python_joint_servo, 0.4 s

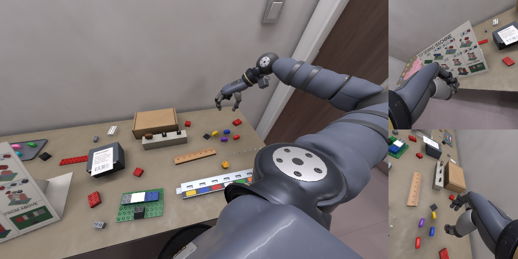R joints 76 108 -72 106 120 -64 -42, 372 -495 189, 0 1 -100, 81 59 0, 47, tips 15 16 124, 24 77 125, 6 78 125, -10 41 66, -21 39 59. L joints 136 93 -107 133 85 -85 40, 397 360 266, 0 0 -100, -100 0 0, 0, tips 15 -41 124, 23 -50 125, 6 -49 125, -10 -41 60, -22 -40 55. Torso joints 577. Base. Head -42 46. Camera 110 -54 550, 52 -47 -72, -67 -74 0
right.servo_j([1.326, 1.893, -1.258, 1.858, 2.089, -1.120, -0.736])
right.gripper.move(0.047)
right.move_thumb(0.015, 0.016, 0.124)
right.move_index(0.024, 0.077, 0.125)
right.move_middle(0.006, 0.078, 0.125)
right.move_ring(-0.010, 0.041, 0.066)
right.move_little(-0.021, 0.039, 0.059)
left.servo_j([2.381, 1.629, -1.864, 2.313, 1.475, -1.481, 0.691])
left.gripper.move(0.000)
left.move_thumb(0.015, -0.041, 0.124)
left.move_index(0.023, -0.050, 0.125)
left.move_middle(0.006, -0.049, 0.125)
left.move_ring(-0.010, -0.041, 0.060)
left.move_little(-0.022, -0.040, 0.055)
torso.move(0.577)
base.move(0.000, 0.000, 0.000)
head.move(-0.734, 0.800)

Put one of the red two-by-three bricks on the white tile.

right.servo_j([1.289, 1.937, -1.278, 1.713, 2.042, -1.039, -0.643])
left.move_thumb(0.015, -0.043, 0.123)
left.move_index(0.023, -0.049, 0.125)
left.move_middle(0.006, -0.048, 0.124)
left.move_ring(-0.010, -0.041, 0.059)
left.move_little(-0.021, -0.040, 0.054)
